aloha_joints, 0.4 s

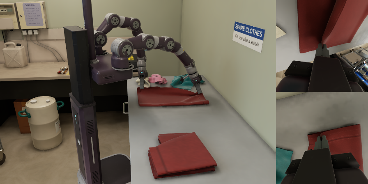R joints -4 84 5 46 -28 31 54, 662 -204 844, 30 -22 -93, -47 -88 6, 5. L joints -3 44 46 83 53 33 -79, 341 80 848, -25 -42 -87, -43 -76 49, 4. Torso joints 809. Base. Camera -525 -1433 1534, 45 81 -38, 87 -49 -2
[-0.047, 0.775, 0.808, 1.444, 0.924, 0.570, -1.371, 0.04, -0.065, 1.458, 0.088, 0.810, -0.492, 0.534, 0.935, 0.05, 0.809, 0.000, 0.000, 0.000]

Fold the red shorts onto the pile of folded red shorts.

[0.041, 0.878, 0.755, 1.365, 0.815, 0.610, -1.358, 0.00, -0.102, 1.621, -0.005, 0.630, -0.449, 0.631, 0.909, 0.05, 0.810, 0.000, 0.000, 0.000]
